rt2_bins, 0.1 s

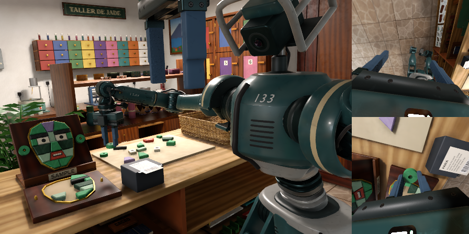R 399 -502 147, 0 0 -100, -70 72 0, 34. L 409 252 423, 0 0 -100, 0 -100 0, 110. Base. Camera 528 572 438, -35 -92 -19, -93 36 -5

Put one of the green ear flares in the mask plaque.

0 140 141 126 128 128 127 254 128 128 128 128 128 128 0 128 128 128
